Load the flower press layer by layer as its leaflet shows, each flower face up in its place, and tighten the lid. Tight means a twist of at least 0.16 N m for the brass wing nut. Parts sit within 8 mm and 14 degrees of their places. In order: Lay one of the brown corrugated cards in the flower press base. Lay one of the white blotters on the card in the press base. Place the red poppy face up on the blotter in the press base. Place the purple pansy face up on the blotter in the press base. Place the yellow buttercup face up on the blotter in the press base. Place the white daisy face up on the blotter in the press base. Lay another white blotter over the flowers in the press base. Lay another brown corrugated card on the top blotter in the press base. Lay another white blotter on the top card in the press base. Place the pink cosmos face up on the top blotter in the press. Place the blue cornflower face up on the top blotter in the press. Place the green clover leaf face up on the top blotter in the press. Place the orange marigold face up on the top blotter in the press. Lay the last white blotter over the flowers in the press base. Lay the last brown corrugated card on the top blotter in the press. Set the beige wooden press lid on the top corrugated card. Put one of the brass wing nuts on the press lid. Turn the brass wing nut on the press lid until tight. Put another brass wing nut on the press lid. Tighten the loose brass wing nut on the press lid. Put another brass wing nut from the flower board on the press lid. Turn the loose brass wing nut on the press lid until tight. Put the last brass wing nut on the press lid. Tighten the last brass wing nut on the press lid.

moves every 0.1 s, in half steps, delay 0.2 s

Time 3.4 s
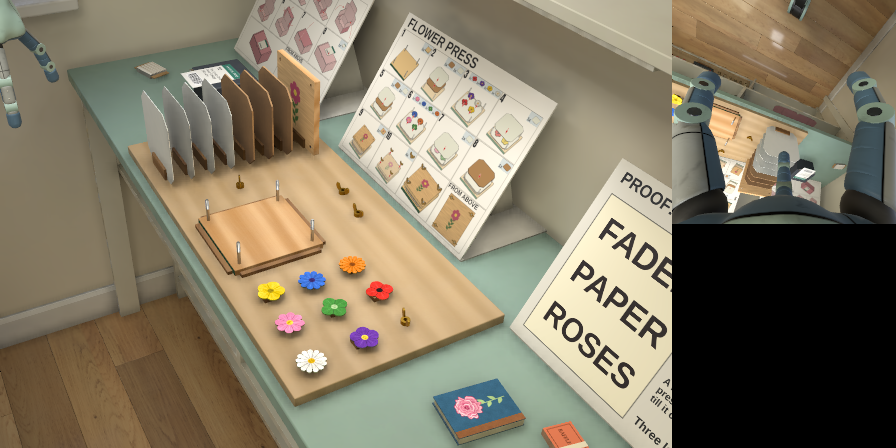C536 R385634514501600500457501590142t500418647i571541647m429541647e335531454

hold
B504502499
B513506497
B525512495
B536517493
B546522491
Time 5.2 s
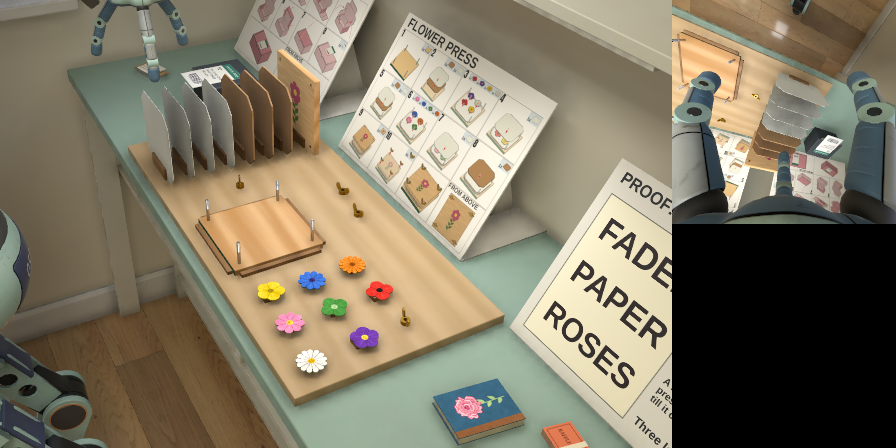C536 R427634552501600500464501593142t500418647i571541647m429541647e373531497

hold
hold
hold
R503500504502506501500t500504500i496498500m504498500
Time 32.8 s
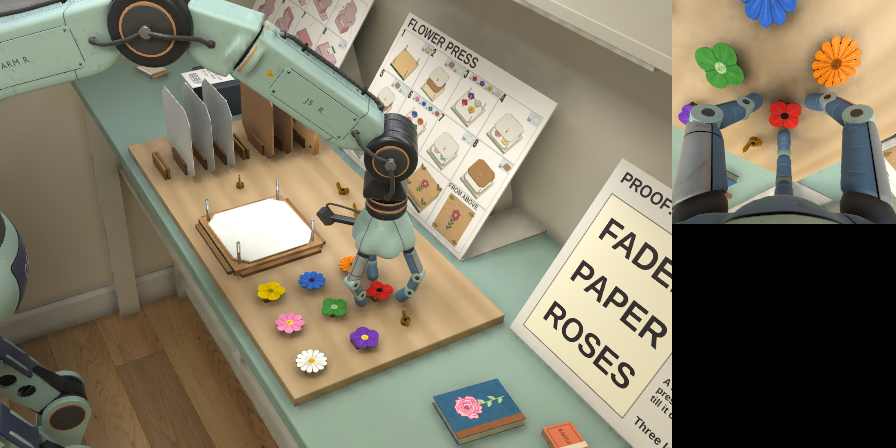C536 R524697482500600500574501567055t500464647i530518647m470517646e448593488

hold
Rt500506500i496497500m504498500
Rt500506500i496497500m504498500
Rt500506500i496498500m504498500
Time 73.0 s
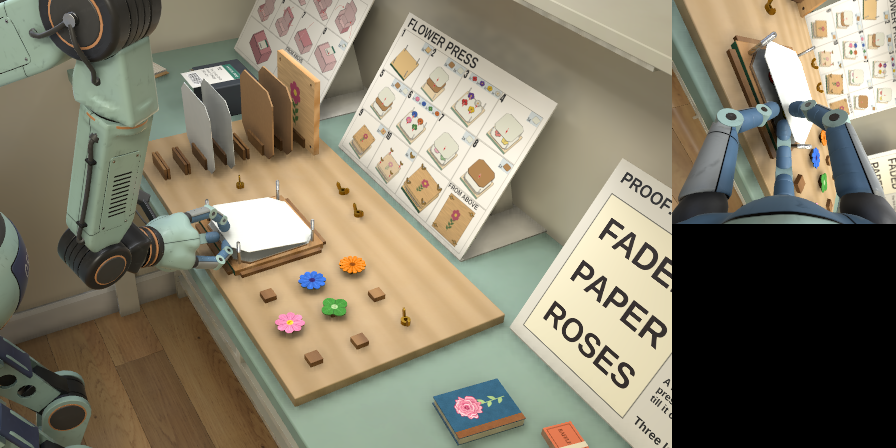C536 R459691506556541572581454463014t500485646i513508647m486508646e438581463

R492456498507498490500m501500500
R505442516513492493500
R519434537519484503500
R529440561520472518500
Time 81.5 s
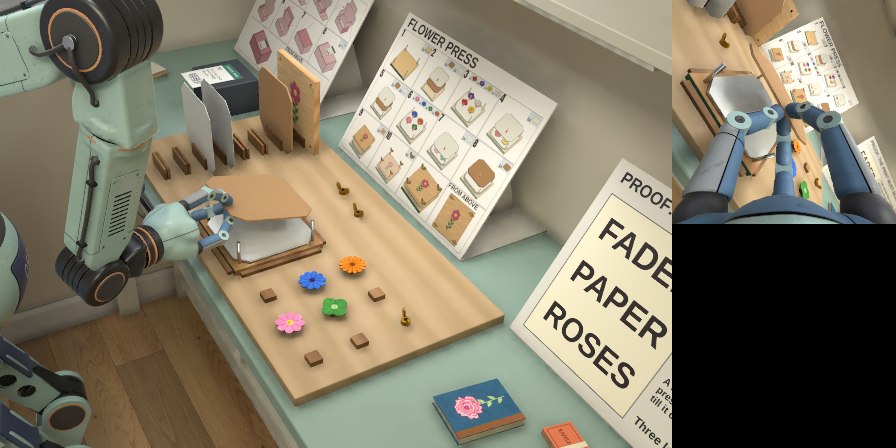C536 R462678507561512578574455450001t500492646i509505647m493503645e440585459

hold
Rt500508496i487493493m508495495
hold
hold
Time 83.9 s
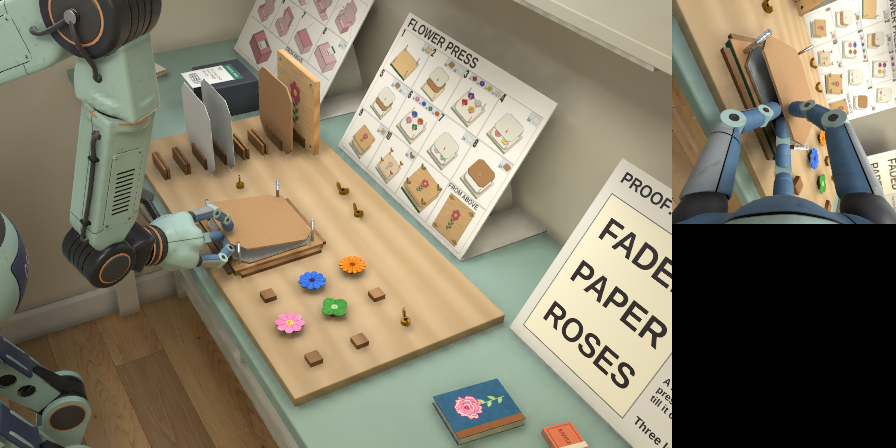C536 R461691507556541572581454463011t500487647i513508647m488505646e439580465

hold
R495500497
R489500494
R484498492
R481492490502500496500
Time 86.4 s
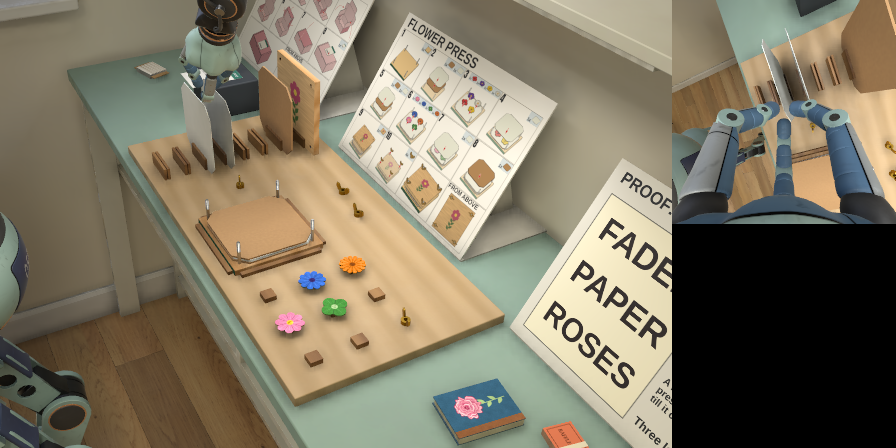C536 R448655569479589540585537463014t500485647i513508647m487507646e403544512

R492500511493508501500
R498500504
hold
hold
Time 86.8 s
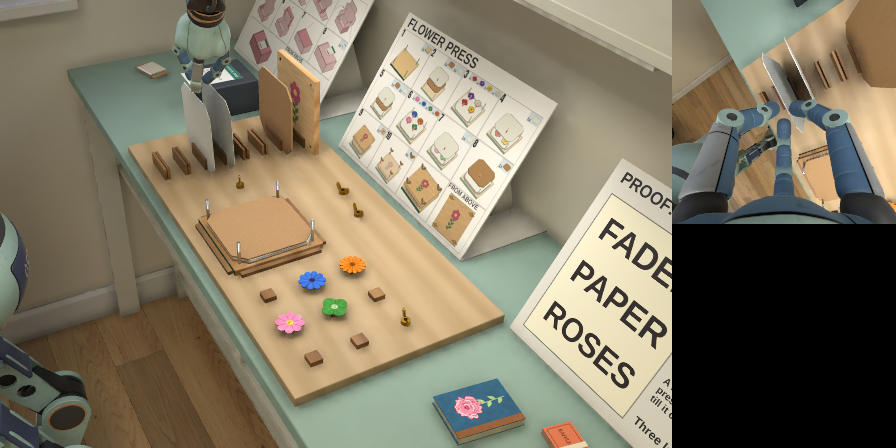C536 R445655573481592534583533455014t500485647i513508647m487507646e401543514

hold
R500500500
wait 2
R498512499
R496526498
R495538497
R496544500
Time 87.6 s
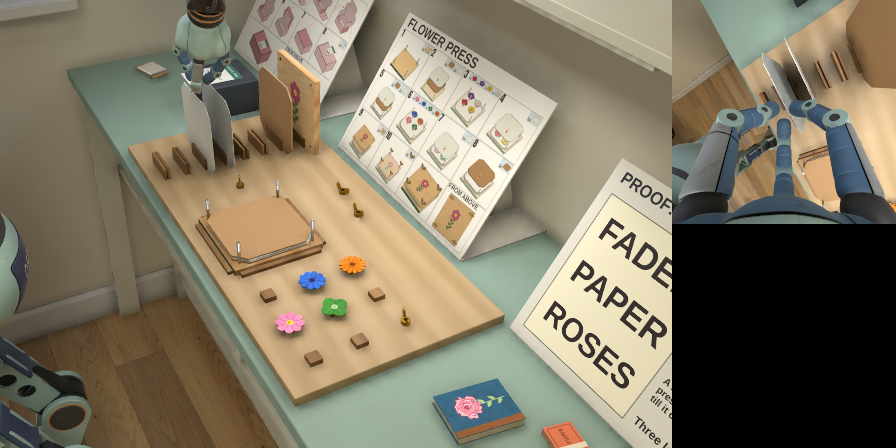C536 R445657573481592534583534455014t500485647i513508647m487507646e402544515

R496536498
R498520499
hold
hold
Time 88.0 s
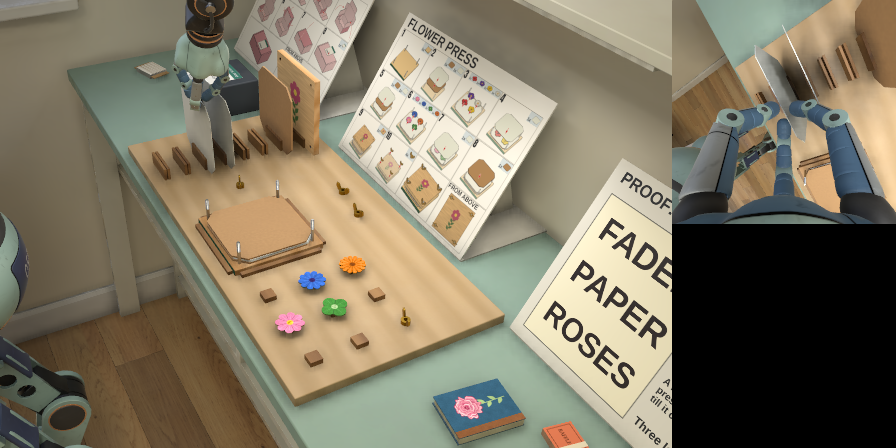C536 R444665573481592534583534455014t500485647i513508647m487507646e405546517

Rt500505500i495497499m504498500
hold
Rt500505500i495497500m504498500
Rt500505500i496497500m504497500
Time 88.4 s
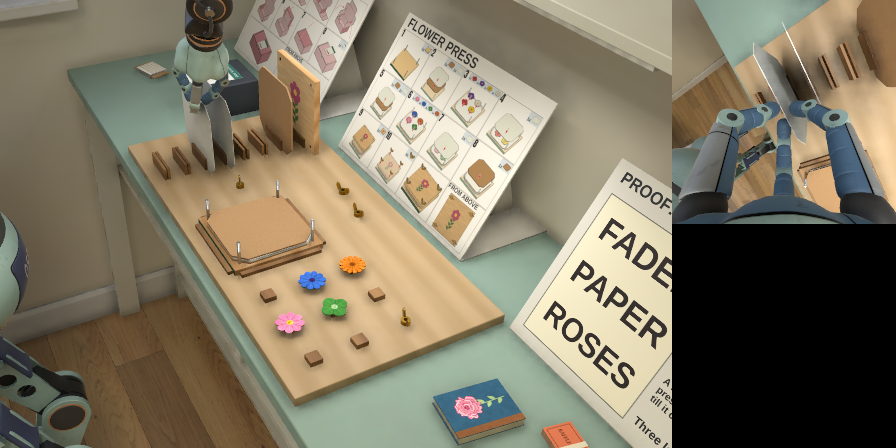C536 R444665573481592534583534455010t500488647i512507647m489507647e405546517

Rt500505500i496497500m504497500
Rt500505500i500500499m504497500
Rt500502498i497498498m502499498
Rt500505497i492496496m506497496
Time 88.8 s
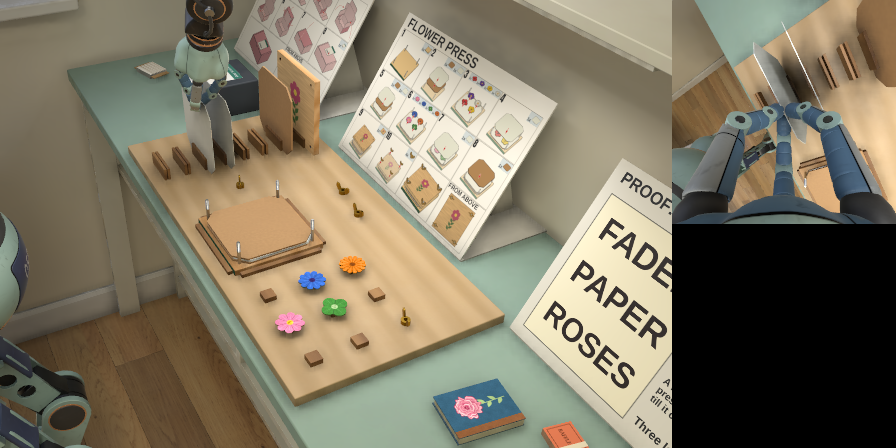C536 R444665573481592534583534455002t500493648i509505647m493504648e405546517

Rt500508494i488493493m510495493
Rt500509495i487492493m511494493
Rt500509495
Ri488493493
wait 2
R500490500
R501476498
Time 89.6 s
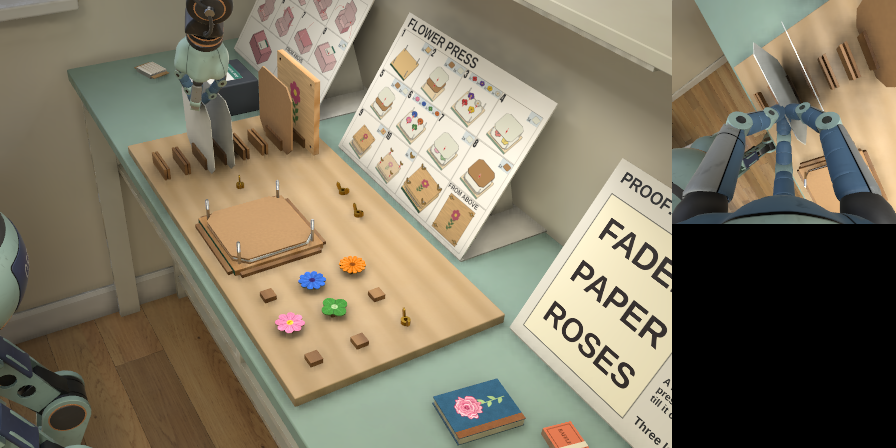C536 R444665573481592534583534455000t500493646i507505647m494504646e405546517

R504458493
R512446482499502502500
R526442455
R539448430
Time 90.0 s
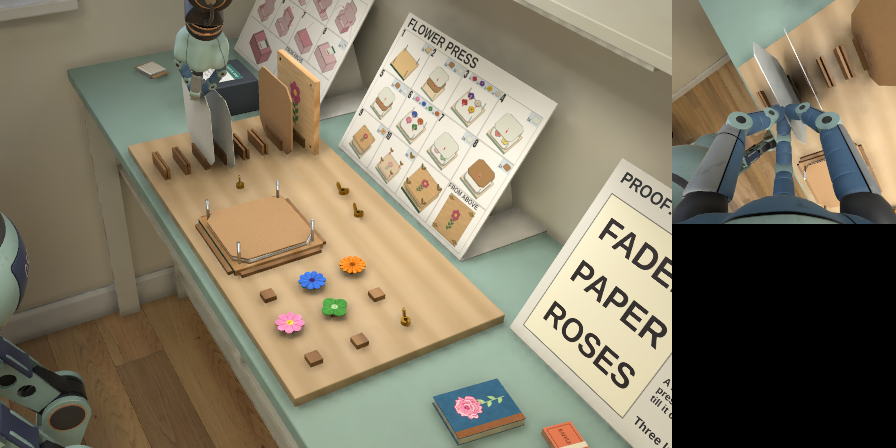C536 R445657571481592534582534454000t500493646i507505647m494503646e401543514

R550462411
R557476401500498500500
R557486401504498497500
R555490405509496496500
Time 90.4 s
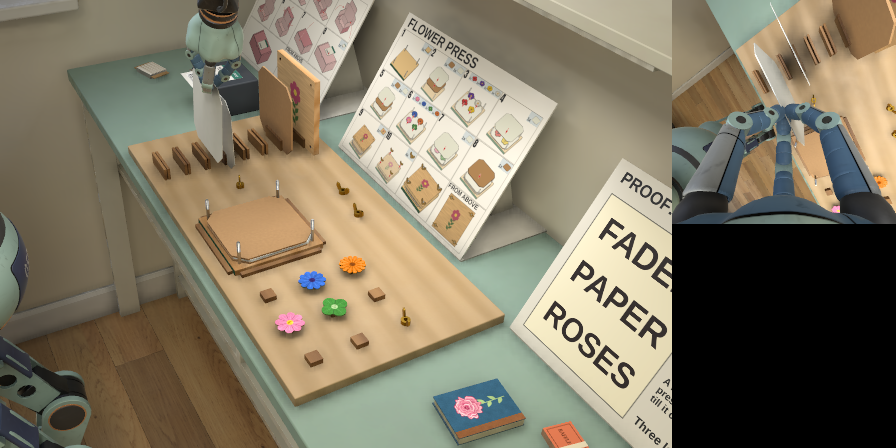C536 R455648553481592534582534454000t500493646i507505647m494503646e401541506

R544490417522488489500
R535490430534482479500
R525498441542480472500
R515510447548480469500
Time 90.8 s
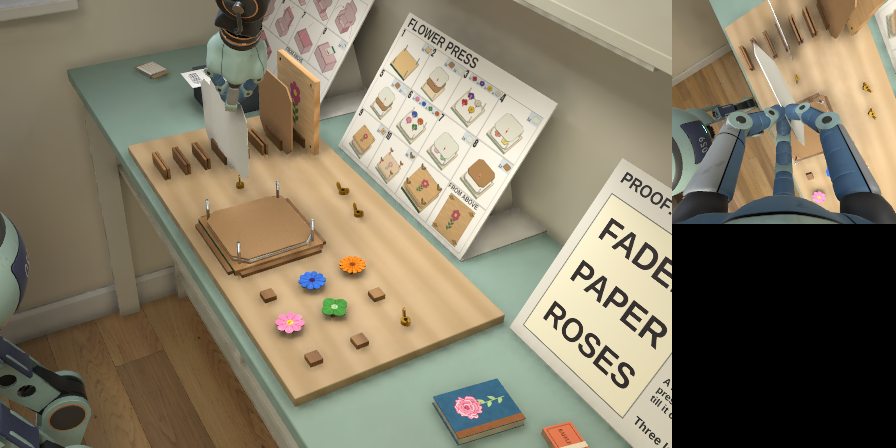C536 R465645535485587547588533467000t500493646i507505647m494503646e404542498

R509526450549482467500
R503538452548488462500
R495548454547496459500
R490558456547504459500
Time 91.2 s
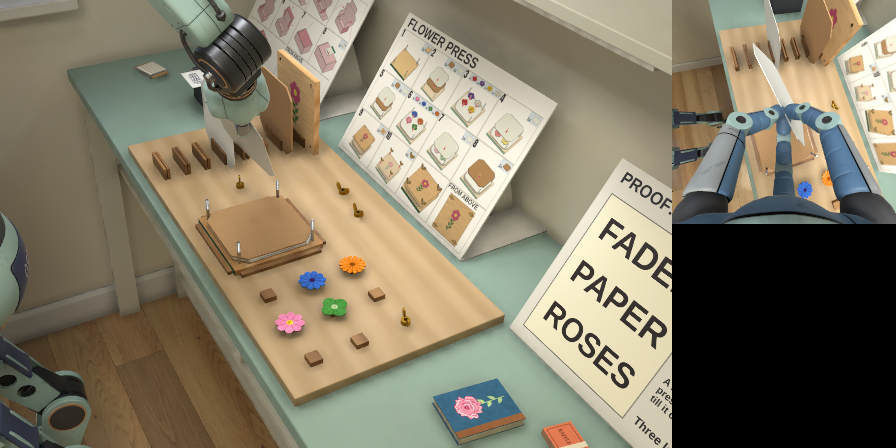C536 R468650524497566575598518488000t500493646i507505647m494503646e411545489

R489564458543512457500
R486568458538520454500
R481568463529528454500
R480568465520534454500
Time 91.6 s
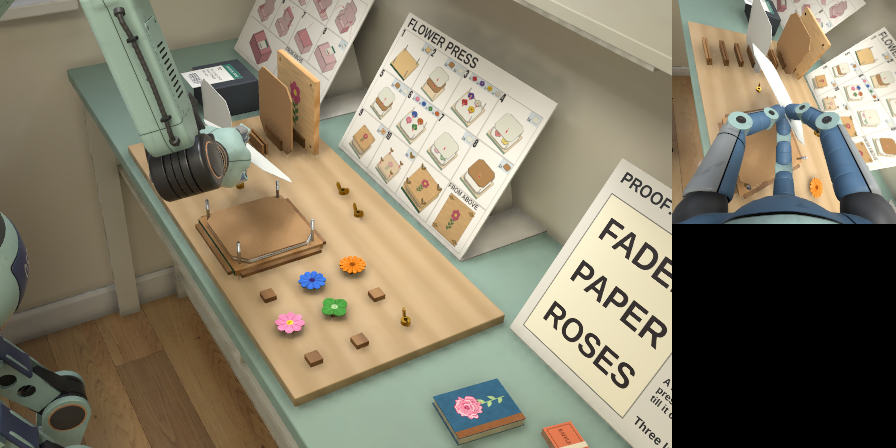C536 R466662516520536591598491482000t500493646i507505647m494503646e426559474

R481564467508538455500
R484558471500538457500
R488542480495528468500
R492526489494518481500
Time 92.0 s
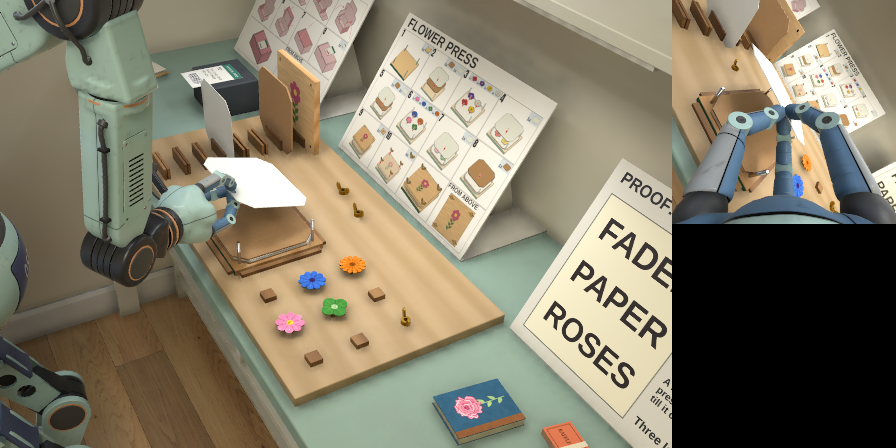C536 R463675508553515583581463455000t500493646i507505647m494503646e437580461

R496510495496508491500
R498502499
hold
hold
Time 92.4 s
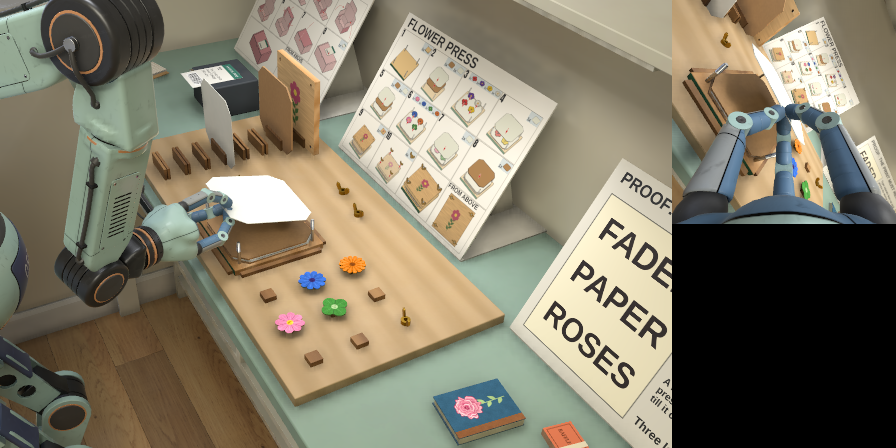C536 R462678507561512578574455450000t500493646i507505647m494503646e440586459

hold
R500500500
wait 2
R502508501
R502518501
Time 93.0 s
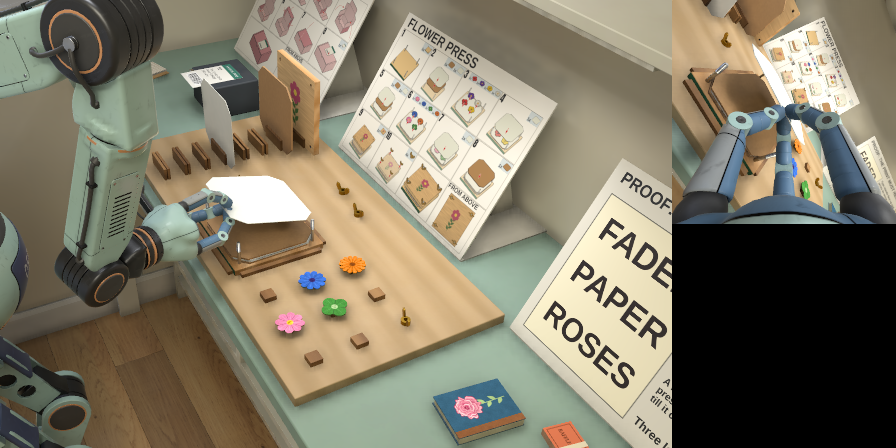C536 R462678507561512578574455450000t500493646i507505647m494503646e440586459

R502530501
R502536501497500501500
R502534501493500505500
R497526501487500507500
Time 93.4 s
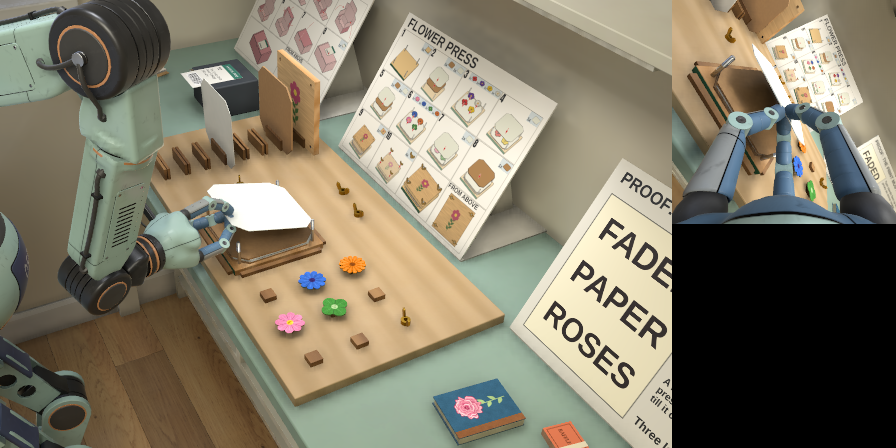C536 R463684507561513578574454450000t500493646i507505647m494503646e442591459

R496518500481500510500
R496512500477500513500
R496506500477498513500
R496506500480498512500
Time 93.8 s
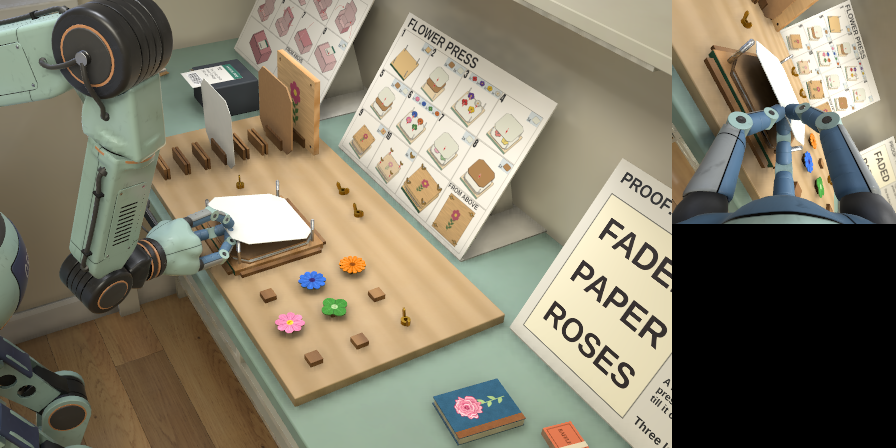C536 R462689507559527576577454456000t500493646i507505647m493503646e441587461

R497504501484500509500
R500502500490500506500t500507497i491494495m508496496
R500500500494500503500t500502499i497498499m503499499
R500500500t500499500i501501500m499501500
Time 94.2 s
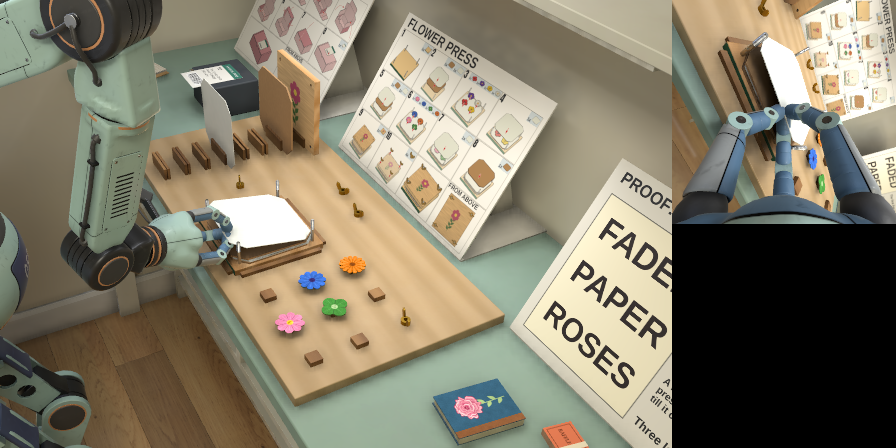C536 R461690507557539572580454462000t500493646i507505647m493503646e439580464

Rt500497500i503502500m498502500
Rt500495499i504502499m496503499
Rt500494500i505502500m494504500
Rt500495500i504502500
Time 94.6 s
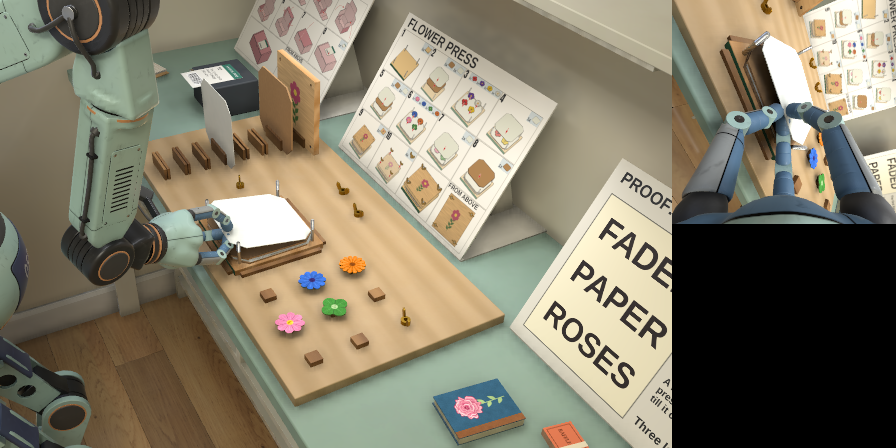C536 R461690507557541572581454462005t500490647i510507647m491504646e438579465

Ri502501500m497502501
hold
hold
R495500497
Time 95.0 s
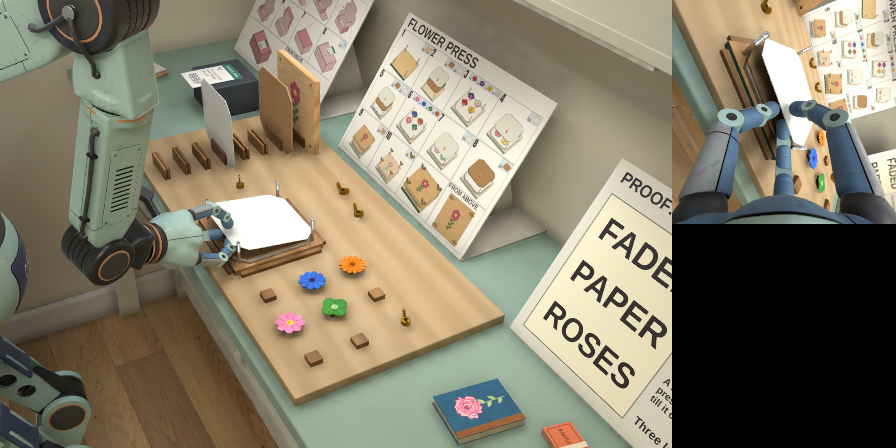C536 R461690507557541572581454462015t500485647i513508647m486507647e438579465

R491500495
R484498492501500498500
R481492490502500496500t500494500i505503500m495503500
R485474490506498494500t500482500i515509500m485509500
R498456490507496490500t500480500i517510500m484510500
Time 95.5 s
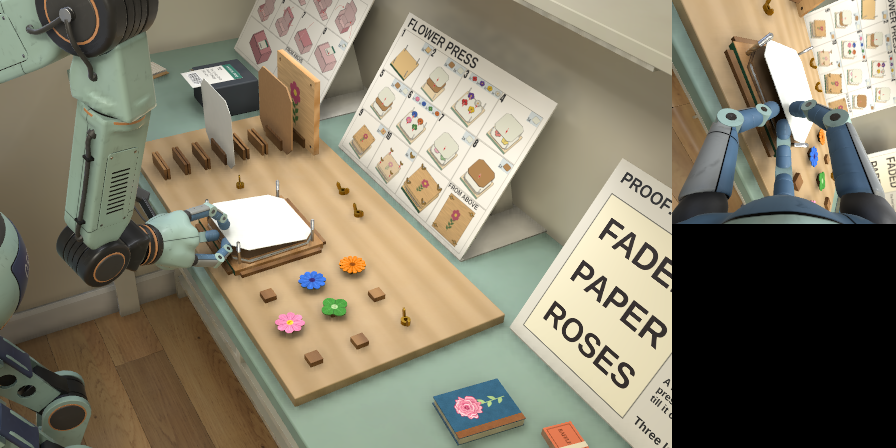C536 R459690505557540572580454462015t500485647i513508647m486507647e438580462

R523448483506488492500
R547448471504478500500t500494500i507504500
R567460456493468512500
R574474447481462524500
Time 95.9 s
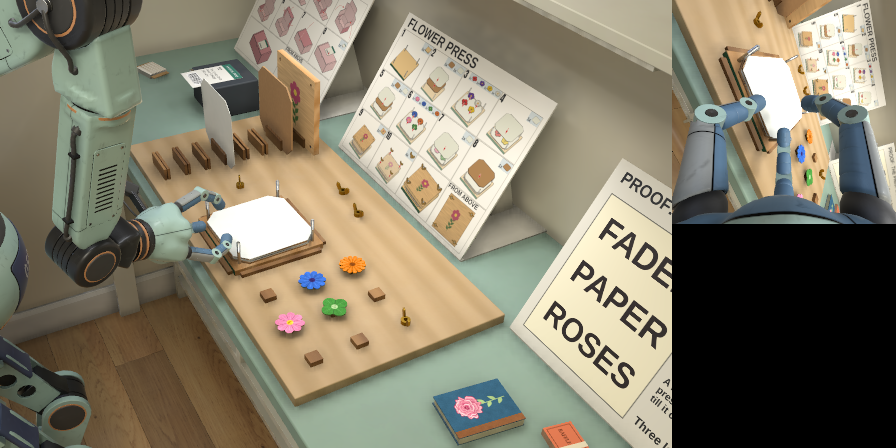C536 R461681502554534577580451465052t500465647i529517647m471517647e432572460

R570484445469466529500
R564492448459474530500
R552498453452484531500
R547504455448492529500
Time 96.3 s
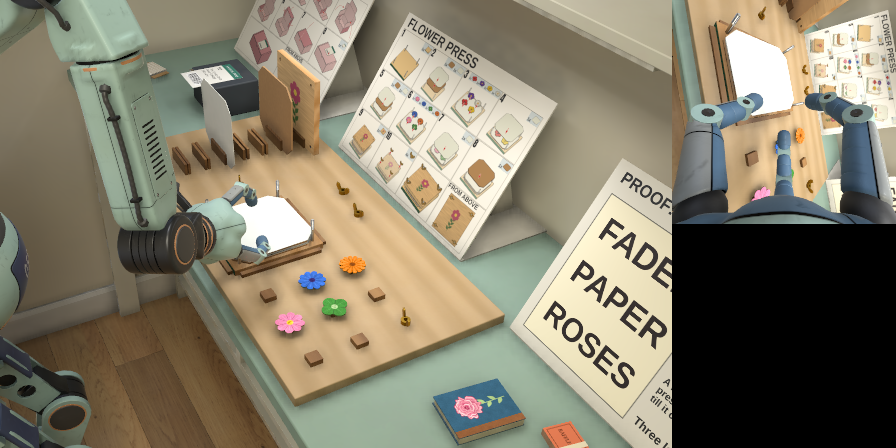C536 R475676490526555580593464495055t500464647i531518647m470518647e427564465

R540508455447500526500
R534514457446506525500
R528522456446510521500
R524528456446514516500
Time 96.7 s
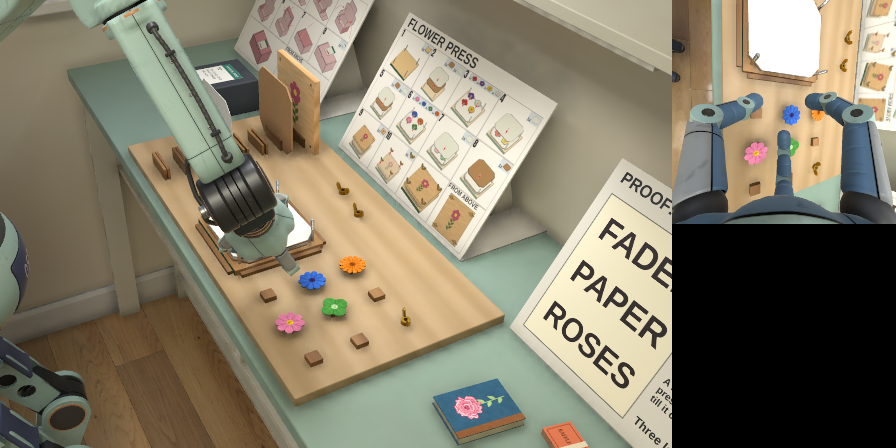C536 R484678479507585553599486509055t500464647i531518647m470518647e427561472

R517534455445518514500
R511538458450520509500
R504534468462516503500
R500524479477508501500
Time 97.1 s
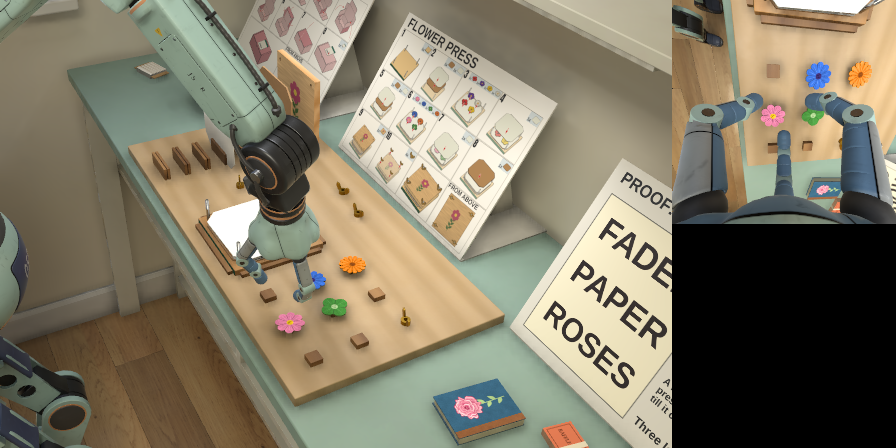C536 R489684468500599515600500500055t500465647i531518647m469518647e430563478

R498512492488504501500
hold
R497502501
hold
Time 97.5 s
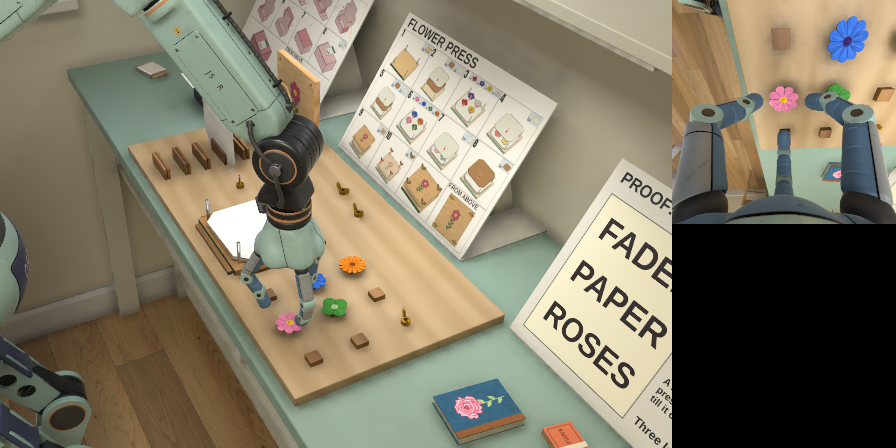C536 R490688463500600500600500494055t500465647i531518647m469518647e431564480

hold
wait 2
R500512500
R500526500499500502500
R499536502
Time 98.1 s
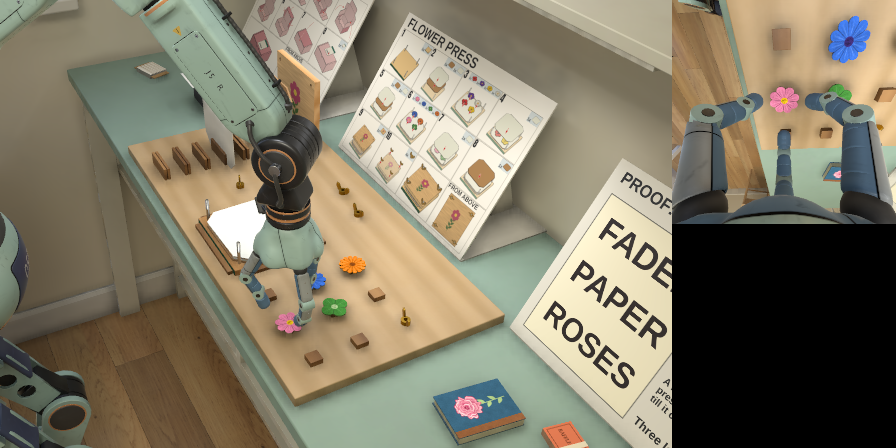C536 R490689463500600500600500494055t500465647i531518647m469518647e432565480

R499538502
R498528499
R498518499
hold
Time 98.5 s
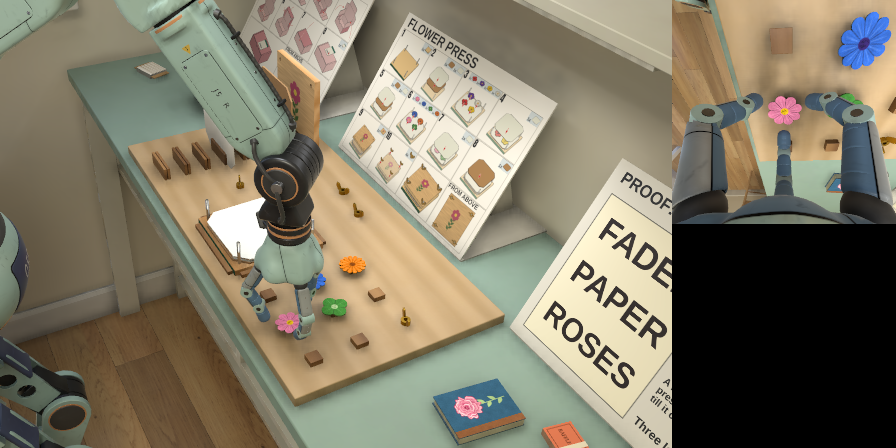C536 R490696464499600500600501494055t500465647i531518647m469518647e435569479

R500502500
Rt500506500i496497500m505497500
hold
Rt500506500i496497500
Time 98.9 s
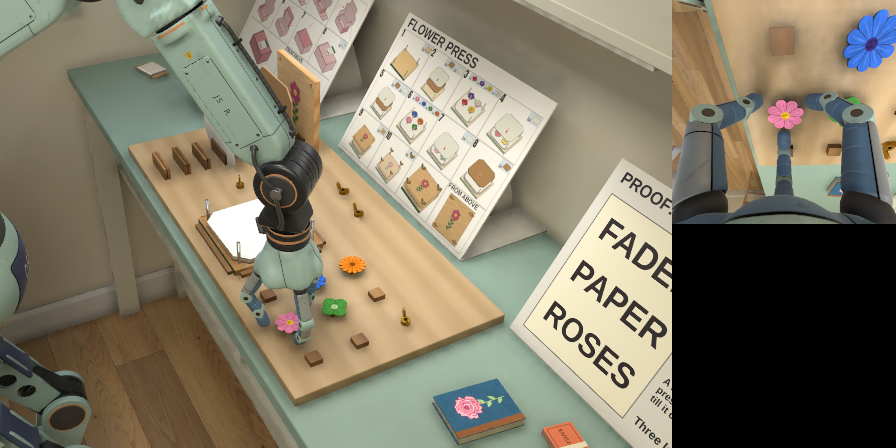C536 R490697464500600500600500494053t500466647i530518647m470517647e435569479

Rt500506500i496498500m505497500
Rt500506500i496498500m505497500
Rt500506500i496498500m505497500
Rt500502499i498499499m502499499
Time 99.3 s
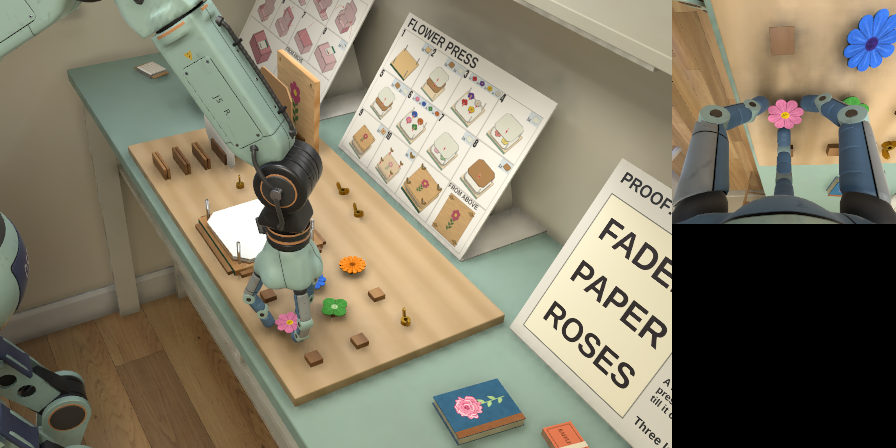C536 R490697463500600500600500494040t500473647i526515647m476514647e435569479

Ri497498498m504498498
hold
Rt500502499i497498499
Rt500503499m503498499
hold
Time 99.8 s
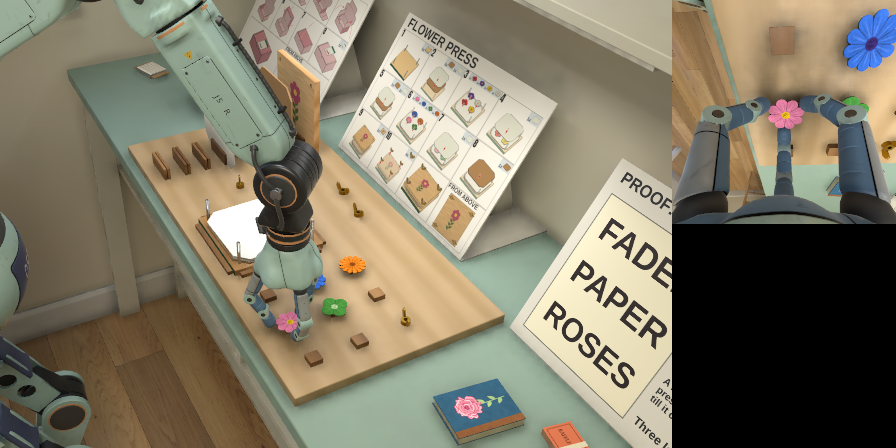C536 R490697463500600500600500494039t500473647i525514646m476514647e435569479

hold
R499492502
R499484506
R490472522500494500500
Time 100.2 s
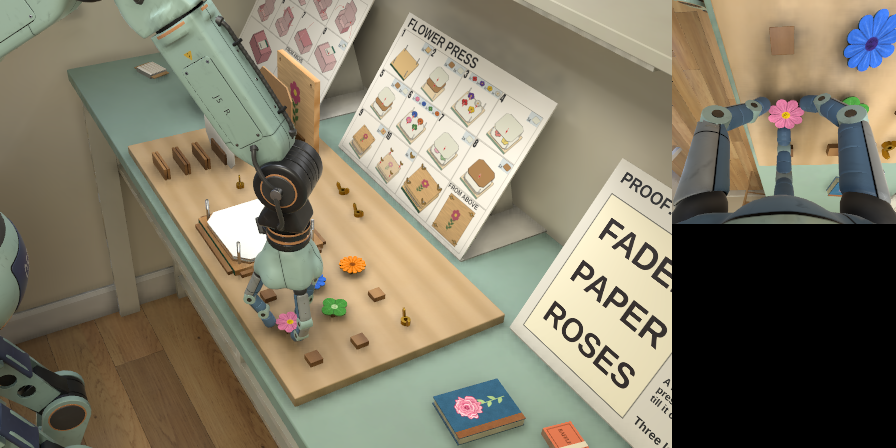C536 R490697464500600500600500494039t500474647i526514646m476514647e435569479

R482460542500488500500
R471452566500482500500
R464452585500478500500
R460458592502478501500
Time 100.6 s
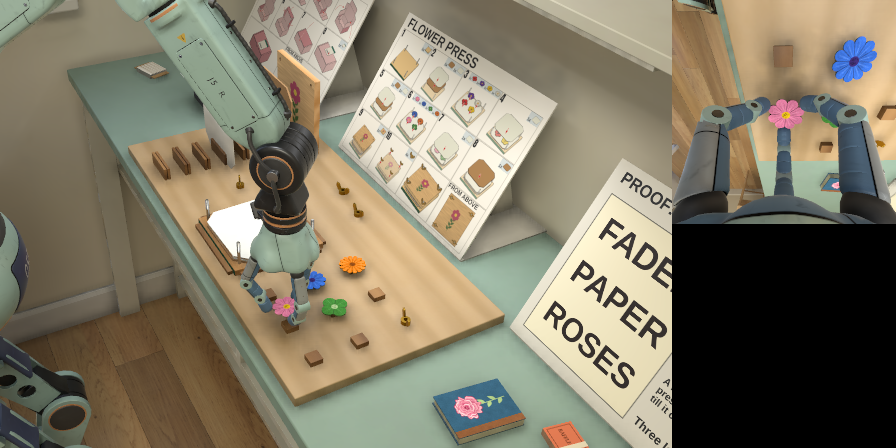C536 R487690470500600500600500500039t500474647i526514646m476514647e429562485

R458466595501476503500
R456478599501474503500
R455490601502474501500
R455498601500474500500
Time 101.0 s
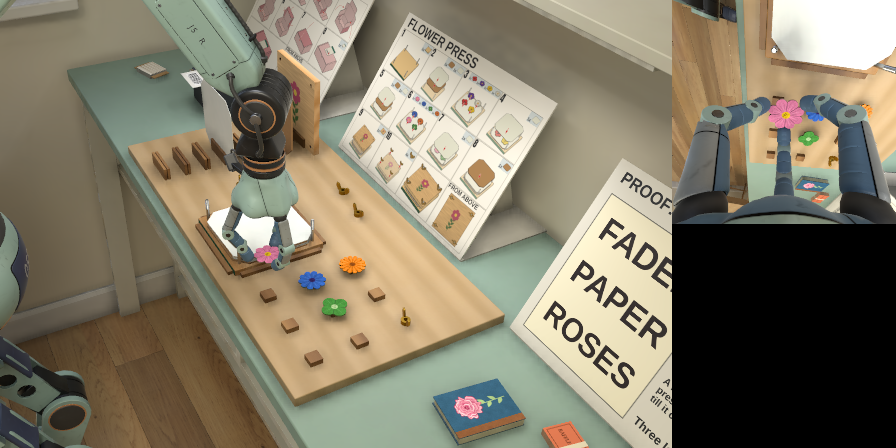C536 R478682491500600500598500518039t500474647i526514646m476514647e421553495

R456502599500474500500
R460508592502476501500
R466514577502480501500
R478518550502488501500
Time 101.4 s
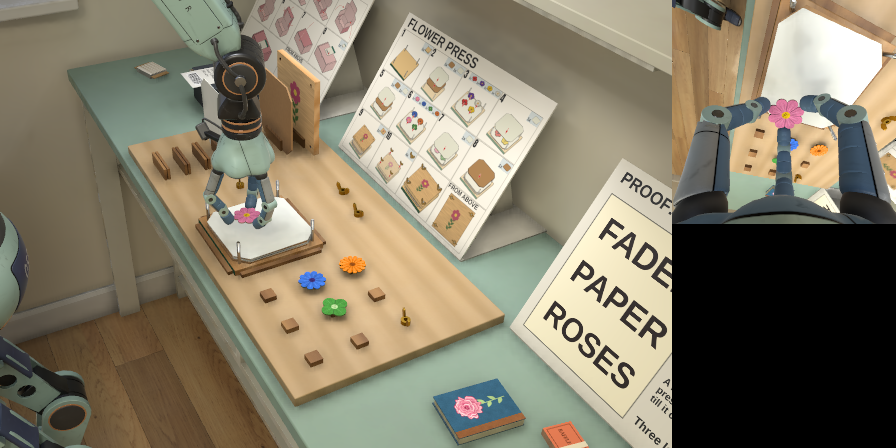C536 R469681513500600499593500537039t500474647i526514646m476514647e416550505

R489518526502494501500
hold
hold
R500500500
